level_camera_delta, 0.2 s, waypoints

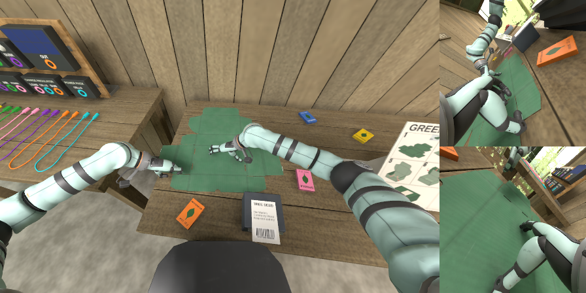R 26 562 365, 0 100 1, -96 0 29, 81, tips 12 -32 89, 17 111 89, 3 112 88. L -182 525 260, 17 98 3, -97 18 -14, 21, tips 13 -16 90, 14 -64 90, 5 -36 62. Base. Head 0 44. Camera 558, 0 79 61, 100 0 0

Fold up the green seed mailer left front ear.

R500509500499500498500t500500501i500499501m500497504 L499501501500500500506t500505500i499496501m500500501 B500500500 E499499
